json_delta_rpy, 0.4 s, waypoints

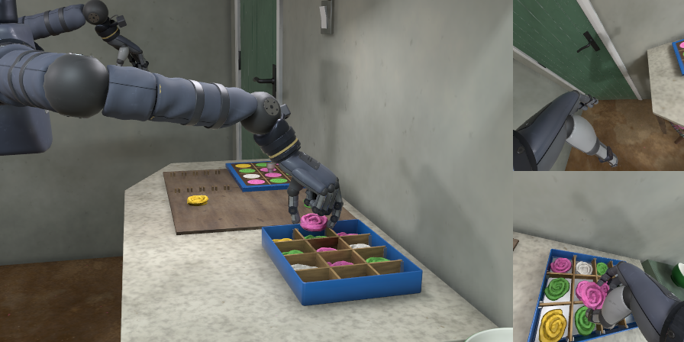R 579 -491 84, 2 15 -99, 84 -54 -7, 32, tips 15 14 125, 15 77 125, 6 45 63, -10 43 56, -22 41 51. L 380 479 265, 0 0 -100, -88 -48 0, 96, tips 15 12 123, 21 -106 124, 4 -106 125, -13 -107 122, -28 -104 102. Base. Camera 148 -1454 436, 31 92 -24, 95 -32 0

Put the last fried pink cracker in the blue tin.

{"right": {"position": {"x": -34.6, "y": -92.8, "z": -2.7}, "rotation": {"roll": 0.1, "pitch": 0.0, "yaw": 0.1}, "grip": 0.18, "thumb": {"thumb_x": 0.3, "thumb_y": 12.6, "thumb_z": -1.3}, "index": {"index_x": 1.3, "index_y": -11.2, "index_z": -0.9}, "middle": {"middle_x": 0.0, "middle_y": -0.5, "middle_z": 0.7}, "ring": {"ring_x": -0.2, "ring_y": 0.3, "ring_z": -0.2}, "little": {"little_x": 0.6, "little_y": -0.5, "little_z": 0.8}}, "left": {"position": {"x": 0.0, "y": 0.0, "z": -0.2}, "rotation": {"roll": 0.2, "pitch": -0.3, "yaw": -0.4}}, "base": {"forward": 0.0, "left": 0.0, "turn_left": 0.1}}
